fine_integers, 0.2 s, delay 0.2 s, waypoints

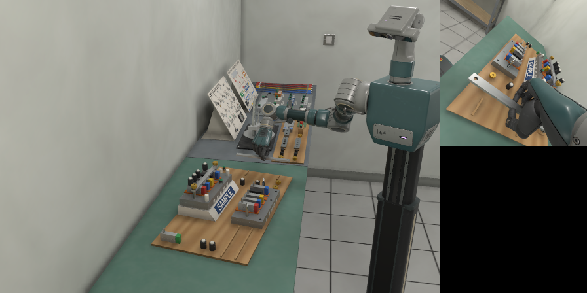R 2 -587 99, 0 0 -100, 95 32 0, 5, tips 18 32 106, 18 61 108, 7 43 65, -10 41 57, -21 40 52. Base. Camera 1581 572 959, -69 -62 -38, -67 74 -1
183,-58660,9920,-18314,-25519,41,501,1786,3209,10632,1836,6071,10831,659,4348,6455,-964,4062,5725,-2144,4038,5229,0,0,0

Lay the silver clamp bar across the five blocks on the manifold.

3532,-56743,12367,-20629,-23682,-104,0,1796,4057,10247,1940,5188,10407,659,4450,6277,-967,4117,5662,-2127,4087,5182,0,1,0
